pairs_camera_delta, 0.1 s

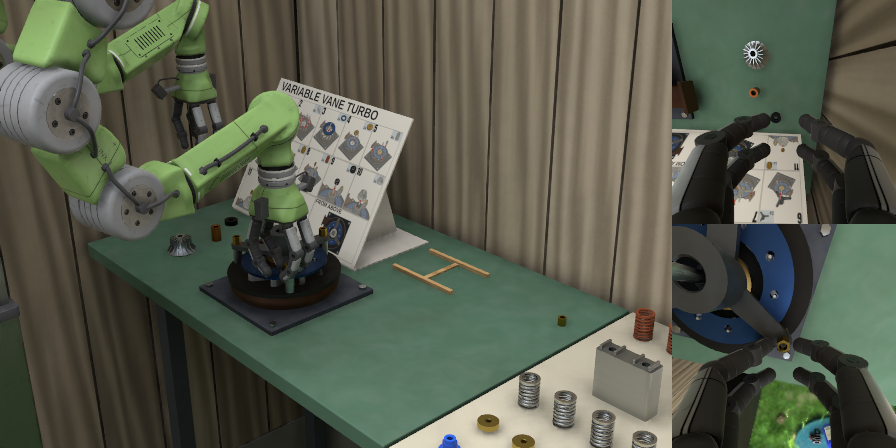R -89 71 1539, 3 92 39, 83 20 -53, 19, tips 19 -18 147, 18 17 146, -18 17 146, -18 -17 146. L -276 -163 1882, 3 92 40, -64 -29 71, 29, tips 19 23 147, 18 -22 147, -18 -23 146, -18 23 147. Base. Camera 773, -3 -92 -40

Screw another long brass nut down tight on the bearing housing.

R: position x=+1 y=+0 z=+0 rotation rx=+0.3 ry=-2.8 rz=-1.2 grip=-1 thumb thumb_x=+0 thumb_y=+0 thumb_z=+0 index index_x=+0 index_y=-1 index_z=+0 middle middle_x=+0 middle_y=+0 middle_z=+0 ring ring_x=+0 ring_y=+0 ring_z=+0 | L: position x=+0 y=+0 z=+0 rotation rx=+0.0 ry=+0.0 rz=+0.0 grip=-1 index index_x=+0 index_y=+0 index_z=+0 middle middle_x=+0 middle_y=+0 middle_z=+0 ring ring_x=+0 ring_y=+0 ring_z=+0 | base forward=+0 left=+0 turn_left=+0.0
